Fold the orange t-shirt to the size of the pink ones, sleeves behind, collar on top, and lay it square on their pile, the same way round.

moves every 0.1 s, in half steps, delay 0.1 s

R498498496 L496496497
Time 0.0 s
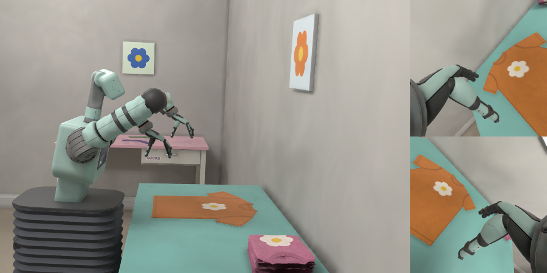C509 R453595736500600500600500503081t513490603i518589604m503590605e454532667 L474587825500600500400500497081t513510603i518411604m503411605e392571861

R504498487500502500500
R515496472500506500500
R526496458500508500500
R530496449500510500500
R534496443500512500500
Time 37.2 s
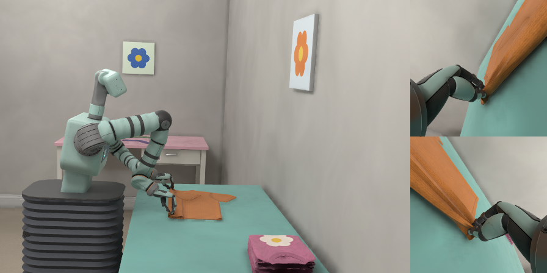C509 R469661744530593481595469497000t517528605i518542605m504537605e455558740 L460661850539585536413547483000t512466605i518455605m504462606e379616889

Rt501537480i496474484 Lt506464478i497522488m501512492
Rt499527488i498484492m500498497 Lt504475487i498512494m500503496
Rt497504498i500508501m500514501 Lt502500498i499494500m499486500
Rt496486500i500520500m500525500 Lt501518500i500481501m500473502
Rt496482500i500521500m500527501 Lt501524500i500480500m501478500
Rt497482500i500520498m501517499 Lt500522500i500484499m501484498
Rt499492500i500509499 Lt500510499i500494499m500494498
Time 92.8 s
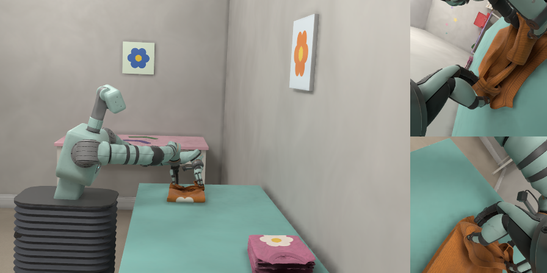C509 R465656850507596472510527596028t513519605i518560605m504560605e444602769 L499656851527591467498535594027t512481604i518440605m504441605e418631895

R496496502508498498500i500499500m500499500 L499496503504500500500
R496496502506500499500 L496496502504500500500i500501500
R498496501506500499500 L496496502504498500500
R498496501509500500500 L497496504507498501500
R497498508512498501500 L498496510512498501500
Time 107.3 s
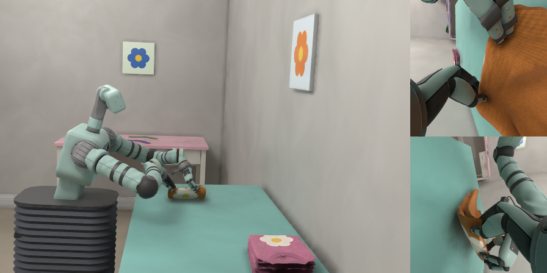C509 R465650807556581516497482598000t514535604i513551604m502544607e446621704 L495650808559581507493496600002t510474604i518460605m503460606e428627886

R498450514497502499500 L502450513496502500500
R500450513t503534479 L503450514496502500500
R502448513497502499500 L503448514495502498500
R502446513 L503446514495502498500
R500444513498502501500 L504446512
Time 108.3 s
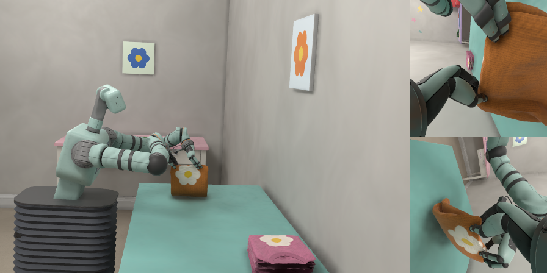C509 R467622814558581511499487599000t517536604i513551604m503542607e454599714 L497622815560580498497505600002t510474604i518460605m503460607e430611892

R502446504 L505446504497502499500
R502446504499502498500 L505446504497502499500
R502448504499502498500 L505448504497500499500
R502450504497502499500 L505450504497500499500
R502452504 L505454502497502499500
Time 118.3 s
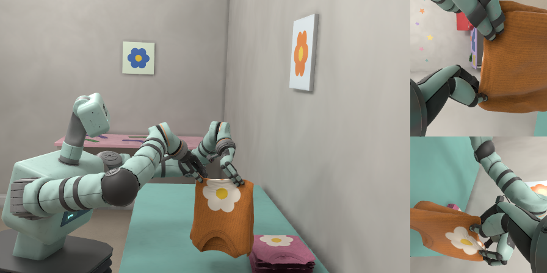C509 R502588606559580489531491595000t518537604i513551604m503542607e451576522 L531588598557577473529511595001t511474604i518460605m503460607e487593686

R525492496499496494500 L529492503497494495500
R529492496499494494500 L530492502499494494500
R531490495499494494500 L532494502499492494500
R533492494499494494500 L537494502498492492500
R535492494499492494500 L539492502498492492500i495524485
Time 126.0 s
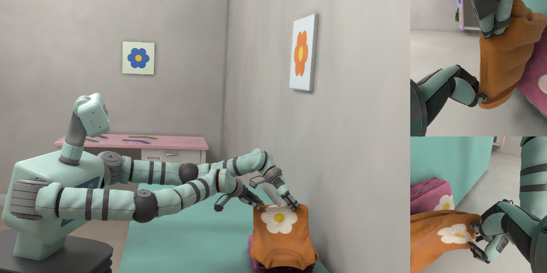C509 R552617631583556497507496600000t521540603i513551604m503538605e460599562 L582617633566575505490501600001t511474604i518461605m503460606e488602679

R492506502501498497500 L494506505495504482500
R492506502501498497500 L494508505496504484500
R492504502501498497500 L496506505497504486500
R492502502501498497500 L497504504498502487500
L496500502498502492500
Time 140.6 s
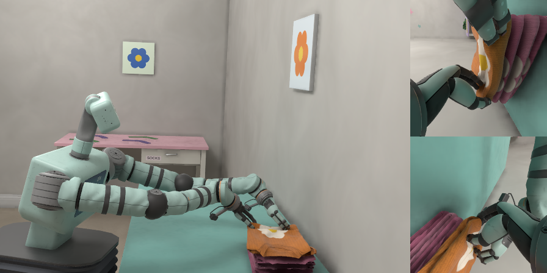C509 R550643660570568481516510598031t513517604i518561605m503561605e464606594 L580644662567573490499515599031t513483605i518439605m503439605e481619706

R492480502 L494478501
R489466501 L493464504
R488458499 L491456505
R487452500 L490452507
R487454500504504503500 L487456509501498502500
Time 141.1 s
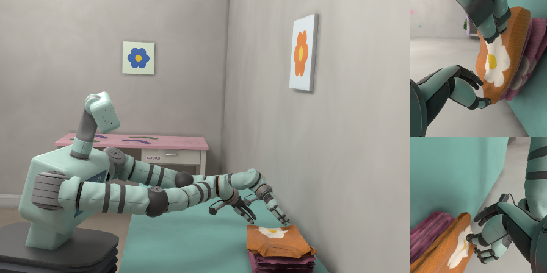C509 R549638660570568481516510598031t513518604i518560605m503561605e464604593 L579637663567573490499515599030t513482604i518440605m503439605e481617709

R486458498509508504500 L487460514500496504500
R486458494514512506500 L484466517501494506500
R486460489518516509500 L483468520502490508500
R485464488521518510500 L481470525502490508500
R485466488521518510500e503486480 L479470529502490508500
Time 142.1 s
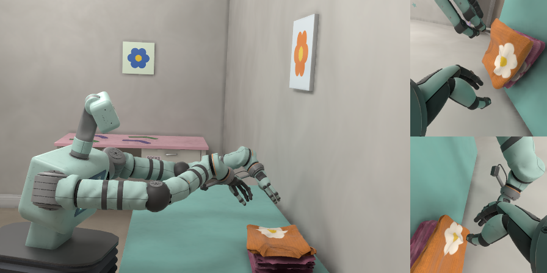C509 R542618656554583487543486589031t513518604i518560605m503561605e466597582 L570621678557582501482511598030t513482604i518440605m503439605e478610724

R486468478524522512500 L472478537504488512500
R487468480522526511500 L471478535501488511500
R487468480517530512500 L469478532498488510500
R488468481512532510500 L469480532497488508500
R488468481510532511500 L469480532495486507500
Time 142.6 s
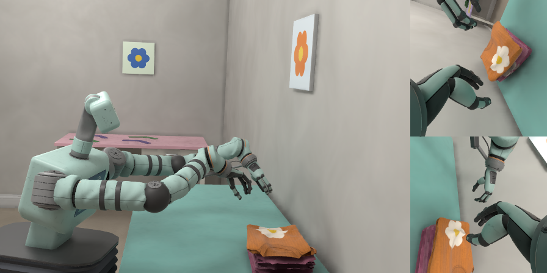C509 R538611650542591493566475571031t513518604i518560605m503561605e466595576 L562616688549587508470508595030t513482604i518440605m503439605e473605733

R487468484508534512500 L468478530495486507500
R489468483508534512500 L467478528496488509500
R488470481508534512500 L467480528496488509500
R490472480508534512500 L468482525496486506500
R491472482509534509500 L468482525496486506500
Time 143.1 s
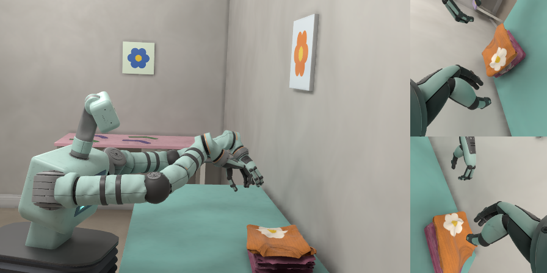C509 R536603646529595490587478544031t513518604i518560605m503561605e466589579 L554611697541591510457510590030t513482604i518440605m503439605e467601742

R489472483509534509500 L466480526495488507500
R489474483507532510500 L465482524495488507500
R491476482507530510500 L466484522495488507500
R491476482507530510500 L468486521496488506500
R491478482507530510500 L469486518496488506500
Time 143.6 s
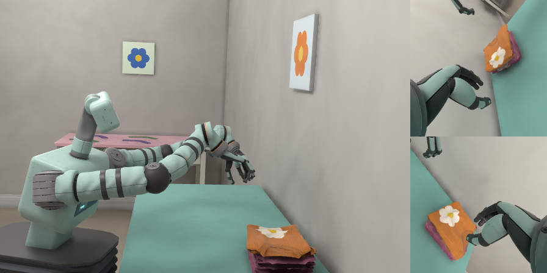C509 R533597641516598491598485513031t513518604i518560605m503561605e465583583 L545608704534594510445510583030t513482604i518440605m503439605e459596750

R492478484507530510500 L469488518496490506500
R494480483507528510500 L469488518496490506500
R494482483506526508500 L470488515496490506500
R492482484506524508500 L471490513496490506500
R493484486505522506500 L471492515496490506500
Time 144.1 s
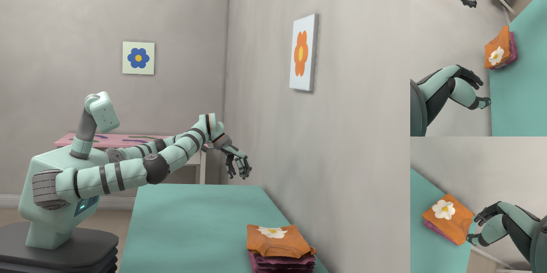C509 R532592637505600495599495484031t513518604i518560605m503561605e464577587 L537605710527596510436510577030t513482604i518440605m503439605e451591756

R495486487505522506500 L473492514497492504500
R495488487505520506500 L476492510497492504500
R494488488504518507500 L476492510498492505500
R494490488503516505500 L477494507497494504500
R493492490504514503500 L480496505497496504500
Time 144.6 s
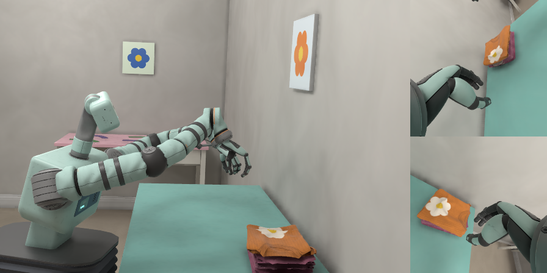C509 R531589634497600500594503465031t513518604i518560605m503561605e462572592 L530604713522597510430509570030t513482604i518440605m503439605e444585759

R494492492503510501500 L487496502
hold
L497496499
hold
hold
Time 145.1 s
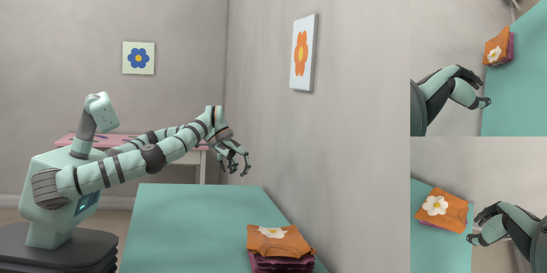C509 R531588633495600502591505458031t513518604i518560605m503561605e461571594 L528604714520598509428508569030t513482604i518440605m503439605e441583760

hold
R494498496
R493498495 L495494498
hold
hold
L497498499
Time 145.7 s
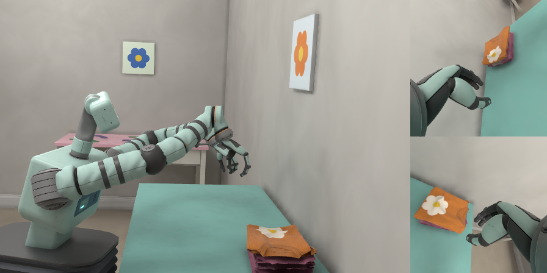C509 R531588633495600502591505458031t513518604i518560605m503561605e462572593 L528604714520597509428508569030t513482604i518440605m503439605e441583760

hold
L504500494500496500500t500505500i500494500m500494500
L514508484498490501500t500511500i500489500m500489500
L524518477496486502500t500516500i500484500m500484500
L532522470496482502500t500518500i500483500m500483500
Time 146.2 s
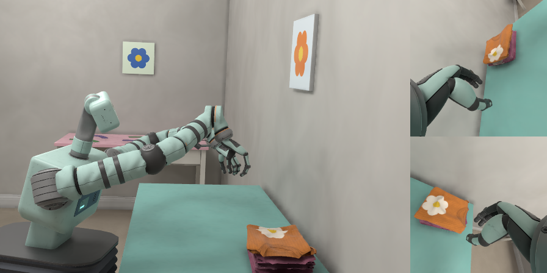C509 R531588633495600502591505458031t513518604i518560605m503561605e461571593 L530606712519598509425509565044t513489605i518432605m503432605e444585759

L536526464497478504500t500518499i500483499m500482500
L539530462496476505500t500513498i500488499m500487500
L542534459495474503500i500493499m500492500
L543538456495472503500t500503499
L544542455495472503500
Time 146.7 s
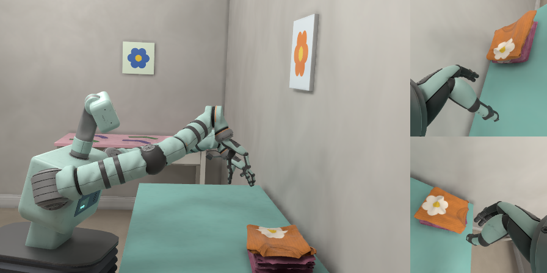C509 R531588633495600502591505458031t513518604i518560605m503561605e461571593 L541615702513599508412507546081t513509603i518411604m503411605e457593752

L546546454493470504500
L545548452493468504500
L544550453496468505500
L542550454496470505500
L540548455495474503500
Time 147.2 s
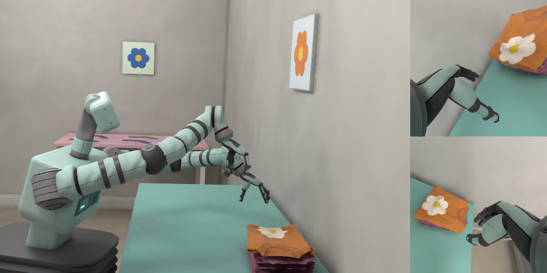C509 R531588633495600502591505458031t513518604i518560605m503561605e461571593 L555629689505600505402504518081t513511603i518411604m503410605e471601738

L538548456495478503500
L533548459496480502500
L530546462496482502500
L526542467496484502500
L521536471498486501500
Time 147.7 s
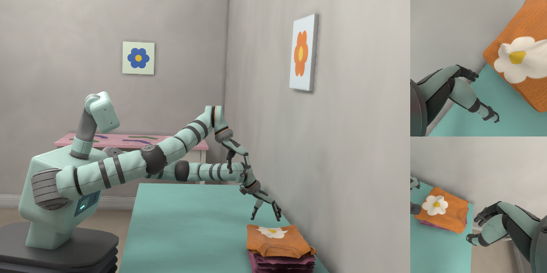C509 R531588633495600502591505458031t513518604i518560605m503561605e461571593 L565643678501600502400501498081t513511603i518411604m503410605e479608721

L517532476498488501500
L512524483497490499500
L503508492
hold
L496496500
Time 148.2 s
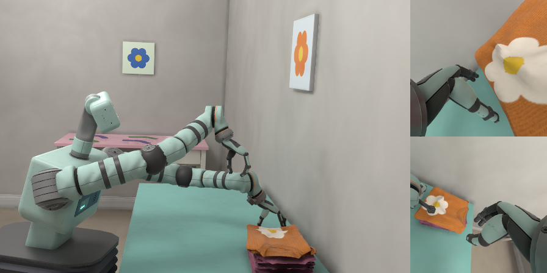C509 R531588633495600502591505458031t513518604i518560605m503561605e461571593 L569650673500600500401500490081t513511603i518411604m503410605e482611712

hold
L496496497
L498496492
L496496488
L495496487
L497494486
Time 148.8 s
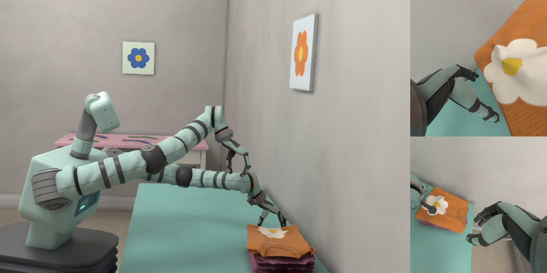C509 R531588633495600502591505458031t513518604i518560605m503561605e461571593 L569650672500600500401500490081t513511603i518411604m503410605e482611711

L498494483
L498496483501500502500
L496496484
L495496487
L496496488
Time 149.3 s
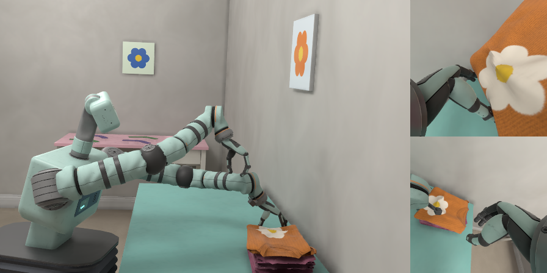C509 R531588633495600502591505458031t513518604i518560605m503561605e461571593 L569650668499600500401499490081t513511603i518411604m503410605e483610707

L497496490
hold
hold
hold
hold
L488494515500506500500t500490502i500505501m500505500
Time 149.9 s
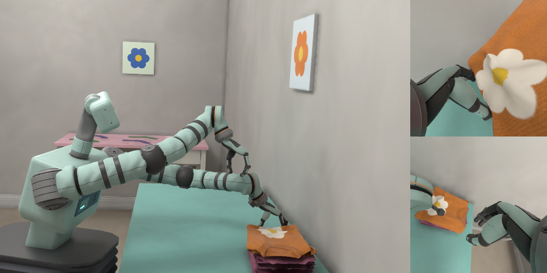C509 R531588633495600502591505458031t513518604i518560605m503561605e461571593 L569650666499600500401499490081t513511603i518411604m503410605e484610706

L480492531501514497500i500510501m500511500
L474492533499518498500t500491501i500512501m500512500
L470490529500520500500t500495500i500505500m500510500
L463492524500522500500t500497500i500504500m500505500
L455492518500524500500t500496500i500503500m500503500
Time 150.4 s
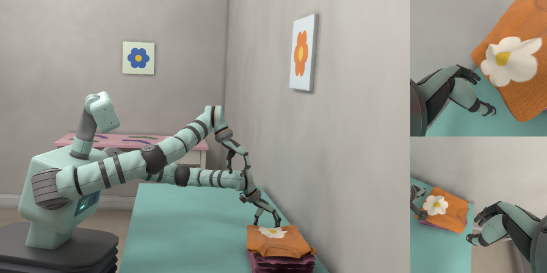C509 R531588633495600502591505458031t513518604i518560605m503561605e461571593 L563649674501600500400501505064t513500605i518422606m503423605e480612717

L449492515501526502500t500492500i500505500m500502499
L444492513501528502500t501477499i499514500m500507499e474496551
L440492510499528503500t500498500i500501500m500501500
L437494508499530503500t500505500i500496500m500498501
L438494502500532500500
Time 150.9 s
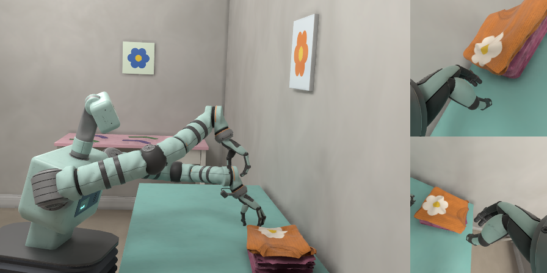C509 R531588633495600502591505458031t513518604i518560605m503561605e461572593 L549648678501600500405500530045t513487605i518431606m503428605e472612733

L439496495500534500500m500498500
L437496487499536503500
L435498479499536503500
L443498473499536503500
L451496466501536502500
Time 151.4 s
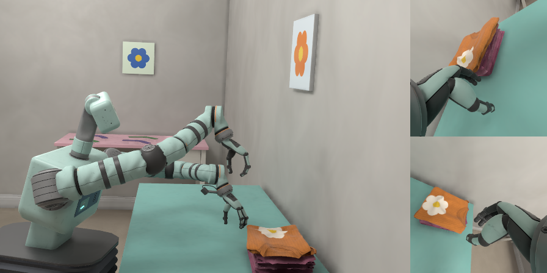C509 R531588633495600502591505458031t513518604i518560605m503561605e461572593 L532648675501600500420500560058t513495605i518425606m503425605e465611743

L468496463500536500500
L485498461500536500500
L496500453501536497500
L501500444503536496500
L502502438503534496500
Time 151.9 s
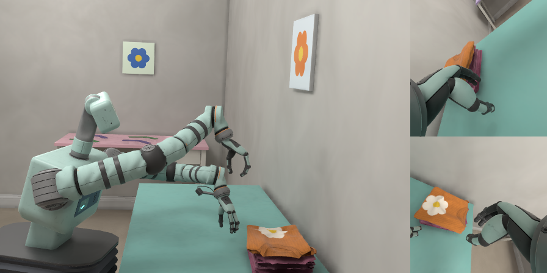C509 R531588633495600502591505458031t513518604i518560605m503561605e461572593 L527648664502600501446500584058t513495605i518425606m503425605e467613740

L505504435503532496500
L504502433502532495500
L504502433502530495500
L505502435502530495500
L506500436500528496500
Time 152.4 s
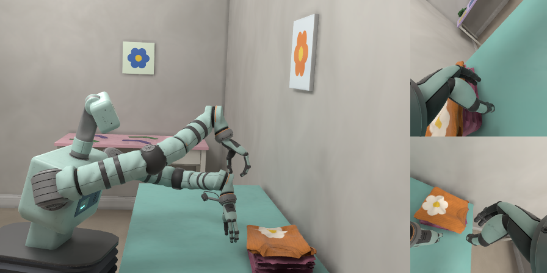C509 R531588633495600502591505458031t513518604i518560605m503561605e461572593 L529650646506600502474500597058t513495605i518425606m503425605e476617725

L506500441501526497500
L507500443501524497500
L508498444500522496500
L508498449500518496500
L506498454499516498500
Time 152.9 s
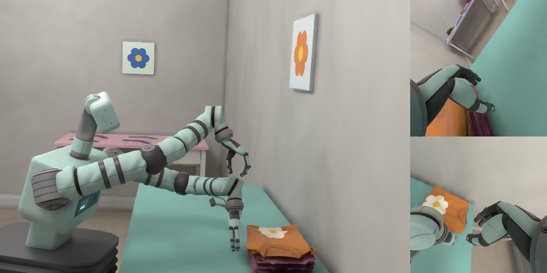C509 R531588633495600502591505458031t513518604i518560605m503561605e461571593 L532651630510600500498500600058t513495605i518425606m503425605e481618708

L505498462499514498500
L502496477501508497500
hold
hold
hold
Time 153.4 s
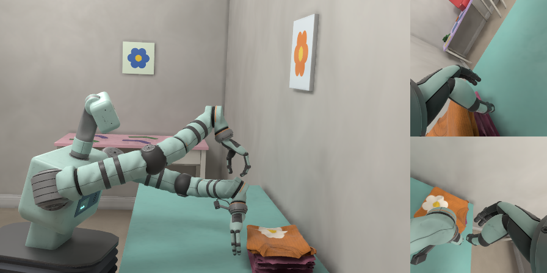C509 R531588633495600502591505458031t513518604i518560605m503561605e461571593 L533651623511599500506499600058t513495605i518425606m503425605e483617699

hold
L497498499
hold
L499498498
hold
L497496499
hold
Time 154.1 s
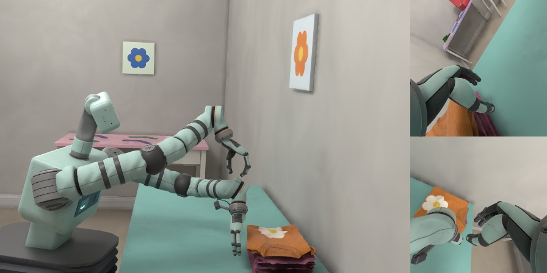C509 R531588633495600502591505458031t513518604i518560605m503561605e461571593 L533651623511599500506500600058t513495605i518425606m503425605e483617699

hold
L501496502
L504496503
L506496504
L507494505
L509494504
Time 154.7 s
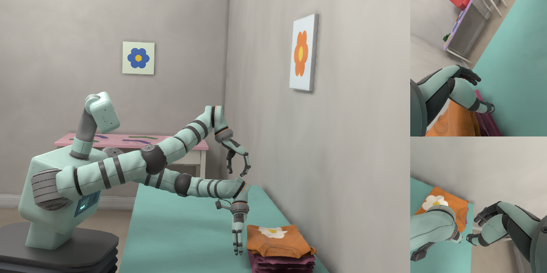C509 R531588633495600502591505458031t513518604i518560605m503561605e461571593 L535651624511599500506500600058t513495605i518425606m503425605e483617698

L511494504498500501500
L513494503
L513494503
L513492503
L513492500
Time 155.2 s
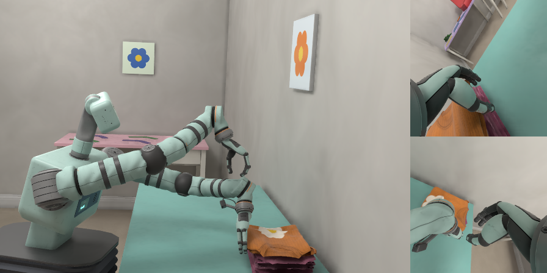C509 R531588633495600502591505458031t513518604i518560605m503561605e461571593 L539650625510600499506501600058t513495605i518425606m503425605e484616696

L513492500
L512492501
L509492500
L509492500
L506494499
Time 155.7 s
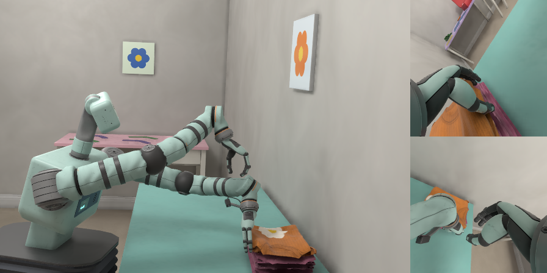C509 R531588633495600502591505458031t513518604i518560605m503561605e461571593 L543649626510600499506501600058t513495605i518425606m503425605e484613692

L504494500
hold
L497496499
hold
hold
L482494500
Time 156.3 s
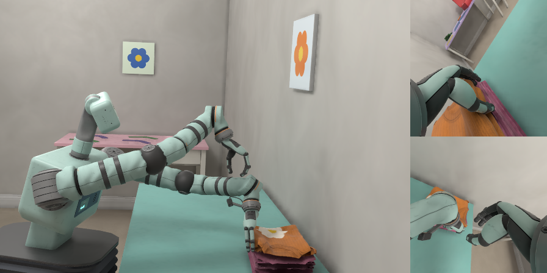C509 R531588633495600502591505458031t513518604i518560605m503561605e461571593 L544649625510599499506501600058t513495605i518425606m503425605e485612690

L467494501
L456492502501500497500
L455492505500498500500
L458490510496490502500
L463490515495482503500
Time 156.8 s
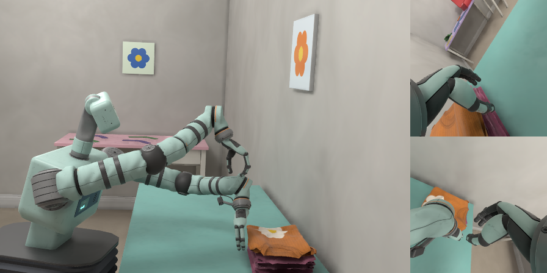C509 R531588633495600502591505458031t513518604i518560605m503561605e461571593 L535648626511599499504501600058t513495605i518425606m503425605e483615699

L465490524491476505500
L466488535488474504500
L466484544488472504500
L469484549489472505500
L473484557489470505500
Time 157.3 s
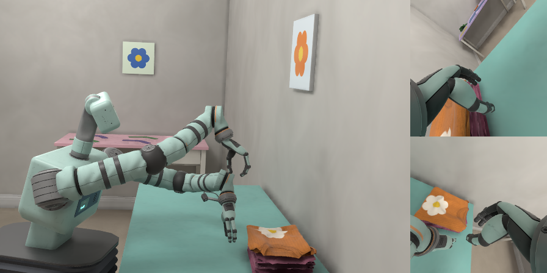C509 R531588633495600502591505458031t513518604i518560605m503561605e461571593 L526645636509599492480510597058t513495605i518425606m503425605e478619717

L476482559487468505500
L481482559487468502500
L484482557489468501500
L487480554489468496500
L489480553491468491500
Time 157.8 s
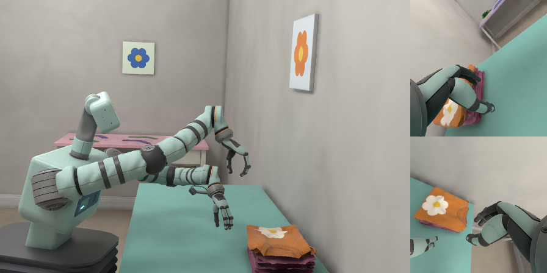C509 R531588633495600502591505458031t513518604i518560605m503561605e461572593 L521641652511598484451520585058t513495605i518425606m503425605e468618737

L489480553490470489500
L490480550490470489500
L490480550493470490500
L491478549493470490500
L491478545491472491500
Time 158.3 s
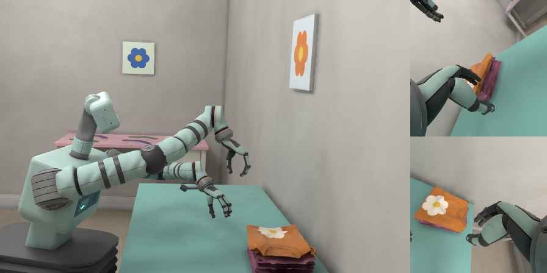C509 R531588633495600502591505458031t513518604i518560605m503561605e461572593 L519635667527594480431533564058t513495605i518425606m503425605e455614751

L490480543492472493500
L492480542494474492500
L495480538494476492500
L495482534495478494500
L495484534496480493500
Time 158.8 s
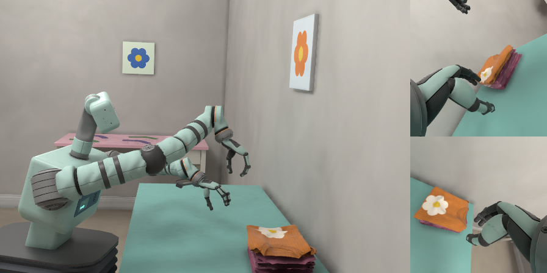C509 R531588633495600502591505458031t513518604i518560605m503561605e461572593 L518630679538590481420543543058t513495605i518425606m503425605e444612759

L495486530496482493500
L497486524495486496500
L497490513498492496500
hold
L497496499
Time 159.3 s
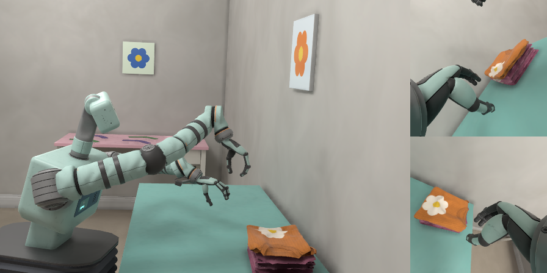C509 R531588633495600502591505458031t513518604i518560605m503561605e461572593 L518628685545588484418547531058t513495605i518425606m503425605e439611761

hold
B500500499
B500500493
B501499481
B501498468
B502497456
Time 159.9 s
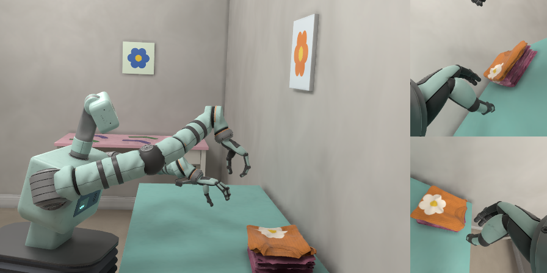C509 R530588629495600502590505456031t513518604i518560605m503561605e460572590 L519628682544588482419548533058t513495605i518425606m503425605e443611759

B502496445
B502496437
B503496431
B503495428
B502495427
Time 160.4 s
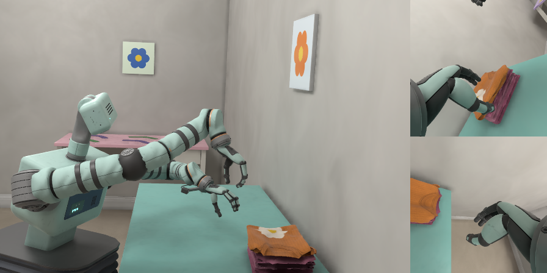C509 R525588592496600503578505437031t513518604i518560605m503561605e448572570 L526628646539588473428547550058t513495605i518425606m503425605e468611739

B502495429
B503496434
B503496442
B502497451
B501498461
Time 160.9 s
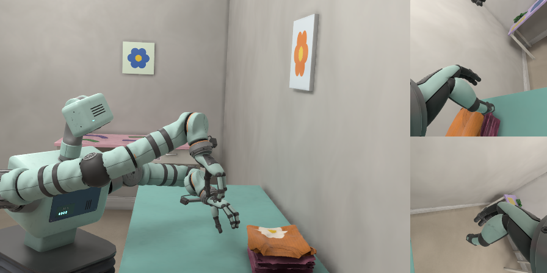C509 R508588551497600504559505419031t513518604i518560605m503561605e429572550 L523628603531588464443547567058t513495605i518425606m503425605e491611708

B501498474
B500499488
hold
hold
hold
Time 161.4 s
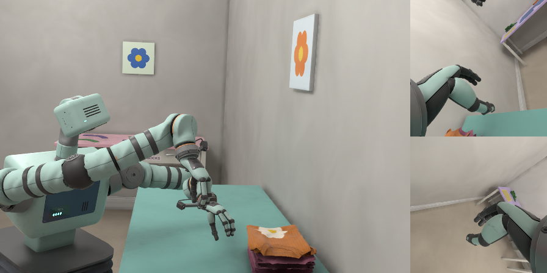C509 R500588539497600504552505415031t513518604i518560605m503561605e421572545 L519628589528588462449547572058t513495605i518425606m503425605e497611697

hold
hold
hold
hold
Lt504505500i500502500m500502500
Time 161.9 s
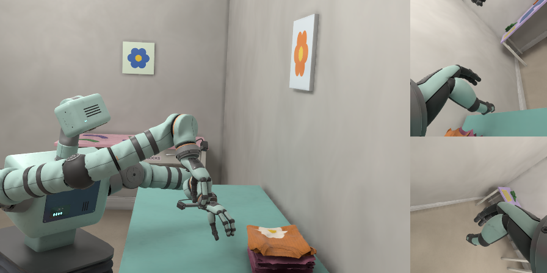C509 R501588539497600504552505415031t513518604i518560605m503561605e421572545 L519628590528588462449547572058t513495605i518425606m503425605e497611697

Lt514517498i500515500m500514500
Lt514520496i501510502m499510503
Lt514518494i501509502m499509503
Lt515510494i501509501m500510501
Lt516505495i500513499m501513499
